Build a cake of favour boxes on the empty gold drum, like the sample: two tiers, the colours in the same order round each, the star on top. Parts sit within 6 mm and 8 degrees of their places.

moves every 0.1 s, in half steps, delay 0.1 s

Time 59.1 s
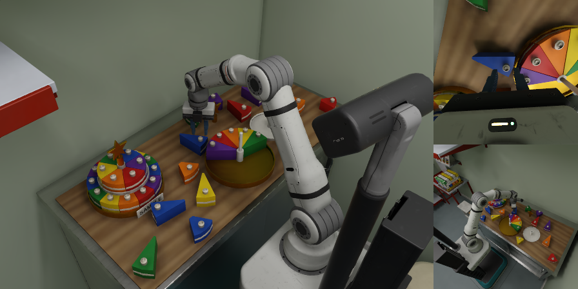C543 R485735522500600501599500490035e534633456

R502498500
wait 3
R500512500
R502526500
R502536500
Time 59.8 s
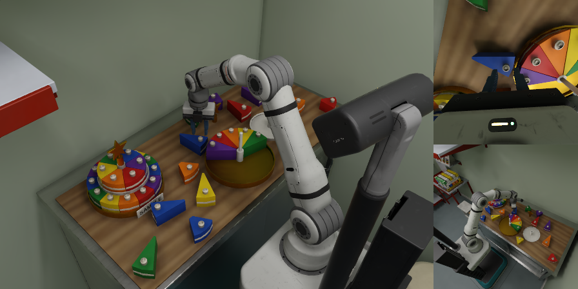C543 R485736522500600501599500490035e534633457

R500534500500500502494
R500526500
R500516500500500500500
hold
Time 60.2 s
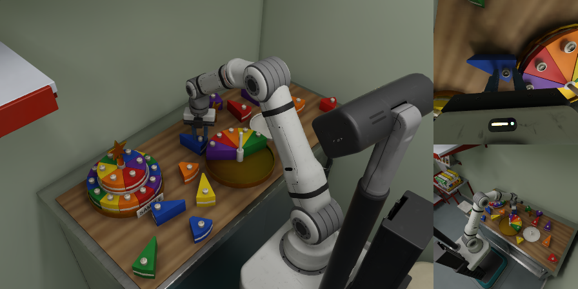C543 R485743522499600501599501490029e532635459

hold
R500498500500500500486
hold
hold
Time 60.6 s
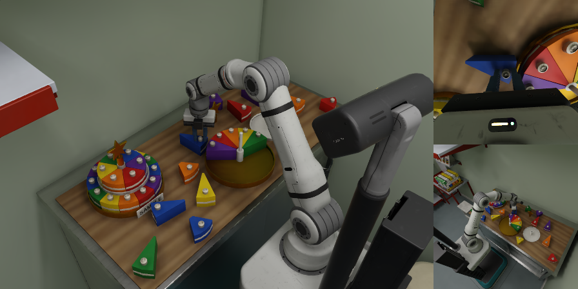C543 R485743522500600501599500490020e532635459

hold
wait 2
R502494500500500500497
R502482500
R500458500
